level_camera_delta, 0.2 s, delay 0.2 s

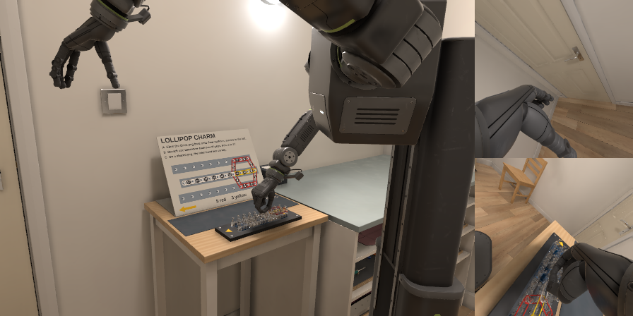R 93 425 1008, 0 100 0, -82 0 -58, 0, tips 14 36 91, 16 43 92, 6 37 53, -9 36 47, -19 35 43. L -281 6 636, 0 100 0, 100 0 -8, 81, tips 13 10 103, 18 -89 104, 3 -89 105, -11 -90 102, -24 -88 86. Base. Camera 466, 0 23 97, 100 -1 0

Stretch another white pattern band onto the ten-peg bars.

R499501508500500500500t502508495i502493495m500500500r500500500l501499500 L500500500 B500500500
